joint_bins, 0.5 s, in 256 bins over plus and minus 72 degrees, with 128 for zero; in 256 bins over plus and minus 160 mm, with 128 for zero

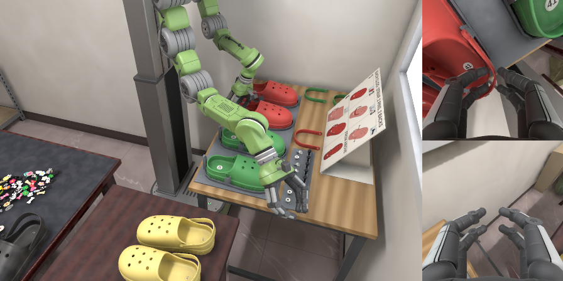R joints 38 3 29 69 16 -56 110, 580 -586 202, 63 -48 -61, -65 -76 -8, 21, tips 18 -19 147, 18 19 147, -18 19 147, -18 -19 147. L joints -41 -38 62 66 53 -127 139, 248 5 79, -25 3 -97, -60 -79 13, 15, tips 19 16 146, 18 -15 146, -18 -15 146, -18 16 146. Torso joints 809. Base. Camera 557 -1125 898, -27 70 -66, 94 34 -3

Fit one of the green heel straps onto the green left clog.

128 128 128 128 128 128 128 44 128 128 128 128 128 128 128 128 128 128 128 128 137 116 139 140 130 114 117 46 128 131 128 128 125 128 128 125 128 128 130 128 128 128 128 128
